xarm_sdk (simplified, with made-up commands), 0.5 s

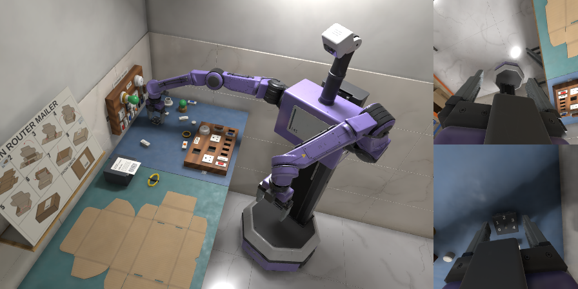R 413 -750 28, 0 0 -100, 36 -93 0, 72. L 554 140 273, 0 0 -100, 0 -100 0, 94. Base. Camera 1171 415 1162, -54 -48 -69, -72 69 7
right.set_servo_cartesian([413.0, -750.2, 27.9, 179.9, 0.2, 20.9])
right.set_gripper_position(649)
left.set_servo_cartesian([554.2, 140.5, 273.1, -180.0, 0.0, 0.0])
left.set_gripper_position(850)
base.move(0.0, 0.0, 0.0)

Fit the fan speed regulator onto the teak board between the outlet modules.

right.set_servo_cartesian([413.3, -750.0, 27.3, 179.9, 0.1, 20.9])
right.set_gripper_position(351)
left.set_servo_cartesian([554.1, 140.6, 273.1, -180.0, 0.0, 0.0])
base.move(-0.3, 0.0, 0.0)
